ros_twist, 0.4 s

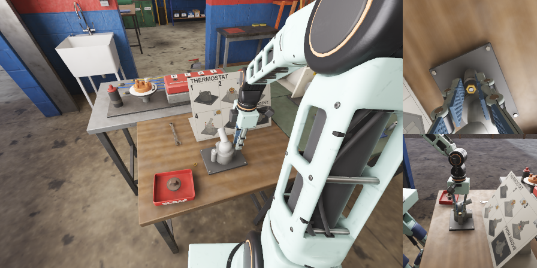R 450 -26 957, 0 0 -100, -99 -11 0, 21. Base. Camera 1 134 1459, 71 -1 -71, -2 -100 0

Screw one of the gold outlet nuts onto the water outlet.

twist: {linear: {x: 0.011, y: 0.008, z: 0.000}, angular: {x: 0.00, y: 0.02, z: 2.18}}
gripper: {position: 0.021}
cmd_vel: {linear: {x: 0.000, y: 0.000}, angular: {z: 0.000}}
